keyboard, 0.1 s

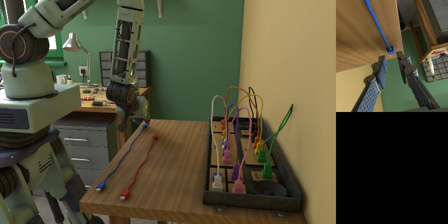R -102 342 1025, 14 58 80, -98 0 18, 24. Base. Camera 384, 0 29 96, 100 1 0

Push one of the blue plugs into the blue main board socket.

> d1 f5 w5
